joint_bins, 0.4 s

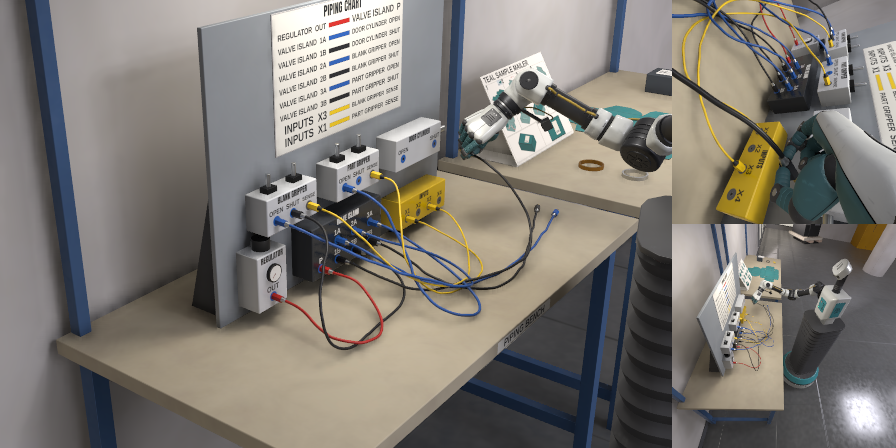R joints 29 42 86 67 -75 -78, 573 -432 197, 49 -19 -85, 39 92 1, 2, tips 18 35 105, 18 58 107, 7 45 63, -10 43 55, -22 42 51. Torso joints 415. Base. Camera 149 1696 963, 31 -86 -40, -94 -34 -1

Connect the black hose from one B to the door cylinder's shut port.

163 111 83 122 120 92 0 127 121 133 126 133 132 128 128 128 128 128 128 128 128 128 128 128 128 128
